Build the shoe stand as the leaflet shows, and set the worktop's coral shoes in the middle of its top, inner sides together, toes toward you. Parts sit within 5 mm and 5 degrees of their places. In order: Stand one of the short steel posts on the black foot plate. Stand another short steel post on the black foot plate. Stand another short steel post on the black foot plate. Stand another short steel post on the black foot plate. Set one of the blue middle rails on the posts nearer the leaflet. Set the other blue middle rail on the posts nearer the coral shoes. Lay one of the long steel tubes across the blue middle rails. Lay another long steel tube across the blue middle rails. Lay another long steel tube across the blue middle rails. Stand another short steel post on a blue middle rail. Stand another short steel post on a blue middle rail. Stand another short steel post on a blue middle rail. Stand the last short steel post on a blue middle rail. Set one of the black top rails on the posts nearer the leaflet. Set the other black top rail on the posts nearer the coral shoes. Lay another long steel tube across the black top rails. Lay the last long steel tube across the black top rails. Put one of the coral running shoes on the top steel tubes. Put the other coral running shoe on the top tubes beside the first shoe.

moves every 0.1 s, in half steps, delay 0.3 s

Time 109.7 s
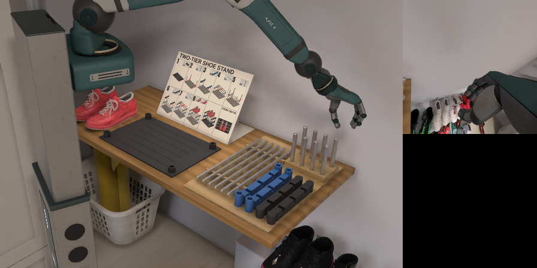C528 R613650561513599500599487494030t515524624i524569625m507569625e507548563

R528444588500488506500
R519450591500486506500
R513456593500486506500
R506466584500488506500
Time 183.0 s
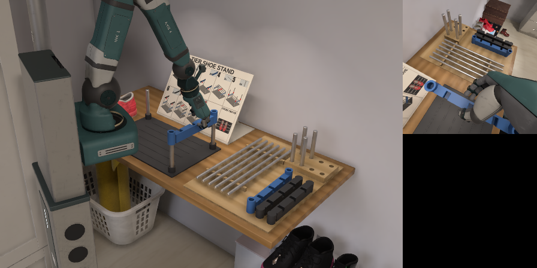C528 R499682624484577561560557443028t515525624i524568625m507569625e447551581

hold
hold
R500500500
hold
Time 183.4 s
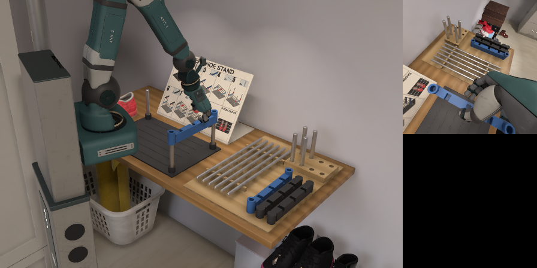C528 R499676623485578561560557443028t515525624i524568625m507569625e442549577

R504500498t500494500i500506500m500506500
R515498485500506500500t500483500i500517500m500517500
R530496469500512500500
R547496452498514500500
R559498441496510500500
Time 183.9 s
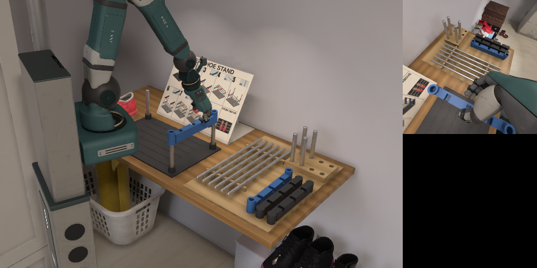C528 R500676622485578561559557443035t515522624i524572625m507572625e442549577

R559502443490492499500
R551506453486470499500
R542508462484458501500
R533510472484454501500
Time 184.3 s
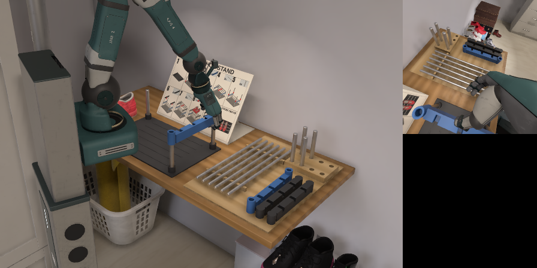C528 R511675612489579560555555437062t515509624i524585625m507586625e445550576

R529510475486452501500
R529510477486452503500
R529510477488452503500
R527510479488452501500
